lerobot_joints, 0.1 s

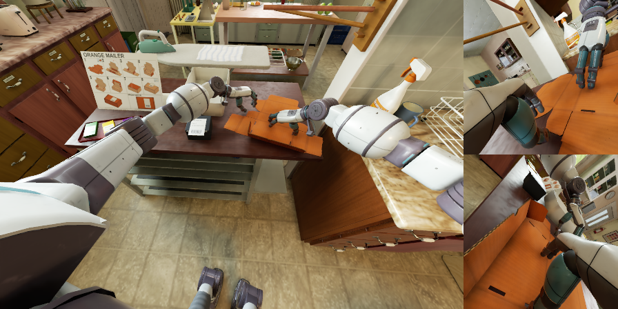R joints 88 35 -82 81 82 -39 -45, 832 -54 21, 34 -3 -94, 19 98 3, 119, tips 21 -14 151, 30 124 155, 6 130 155. L joints 74 32 -52 61 100 -39 -52, 932 162 37, 25 -32 -91, -61 68 -41, 37, tips 22 -29 153, 30 -86 154, 6 -87 154. Torso joints 490. Base. Head 18 55. Camera 173 23 625, 55 18 -82, 31 -95 0
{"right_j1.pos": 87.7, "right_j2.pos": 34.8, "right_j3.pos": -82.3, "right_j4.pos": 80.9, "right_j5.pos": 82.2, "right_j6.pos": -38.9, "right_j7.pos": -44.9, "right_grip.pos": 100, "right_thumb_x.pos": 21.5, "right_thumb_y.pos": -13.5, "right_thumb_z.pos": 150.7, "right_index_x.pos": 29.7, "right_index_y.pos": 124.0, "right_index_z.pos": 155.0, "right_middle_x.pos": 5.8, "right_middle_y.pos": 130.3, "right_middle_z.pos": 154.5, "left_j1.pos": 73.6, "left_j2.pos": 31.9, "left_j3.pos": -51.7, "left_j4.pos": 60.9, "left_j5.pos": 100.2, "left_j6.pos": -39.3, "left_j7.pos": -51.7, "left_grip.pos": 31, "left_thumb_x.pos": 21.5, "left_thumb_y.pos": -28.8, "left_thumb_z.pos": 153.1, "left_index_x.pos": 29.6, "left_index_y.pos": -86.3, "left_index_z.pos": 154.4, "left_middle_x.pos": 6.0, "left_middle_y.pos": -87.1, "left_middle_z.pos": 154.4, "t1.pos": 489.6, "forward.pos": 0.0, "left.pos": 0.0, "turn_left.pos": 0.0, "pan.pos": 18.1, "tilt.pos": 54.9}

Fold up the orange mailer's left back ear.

{"right_j1.pos": 86.7, "right_j2.pos": 34.0, "right_j3.pos": -82.6, "right_j4.pos": 78.8, "right_j5.pos": 83.6, "right_j6.pos": -38.8, "right_j7.pos": -48.2, "right_grip.pos": 88, "right_thumb_x.pos": 25.7, "right_thumb_y.pos": -9.4, "right_thumb_z.pos": 151.6, "right_index_x.pos": 35.6, "right_index_y.pos": 112.0, "right_index_z.pos": 158.0, "right_middle_x.pos": 5.7, "right_middle_y.pos": 130.2, "right_middle_z.pos": 154.5, "left_j1.pos": 73.4, "left_j2.pos": 30.9, "left_j3.pos": -51.1, "left_j4.pos": 59.3, "left_j5.pos": 100.9, "left_j6.pos": -39.8, "left_j7.pos": -53.8, "left_grip.pos": 32, "left_thumb_x.pos": 21.4, "left_thumb_y.pos": -28.8, "left_thumb_z.pos": 153.1, "left_index_x.pos": 30.1, "left_index_y.pos": -86.6, "left_index_z.pos": 154.5, "left_middle_x.pos": 6.0, "left_middle_y.pos": -87.2, "left_middle_z.pos": 154.5, "t1.pos": 487.9, "forward.pos": 0.0, "left.pos": -0.1, "turn_left.pos": 0.0, "pan.pos": 18.1, "tilt.pos": 54.9}
